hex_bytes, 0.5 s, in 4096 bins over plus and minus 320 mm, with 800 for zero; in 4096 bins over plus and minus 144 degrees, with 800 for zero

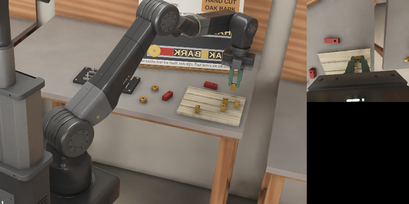R 359 879 1629, 0 100 0, 96 0 -29, 17. Camera 1800, 4 52 86, 100 -7 0

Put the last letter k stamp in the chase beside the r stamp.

7854BC7BC7FD8016ABE59
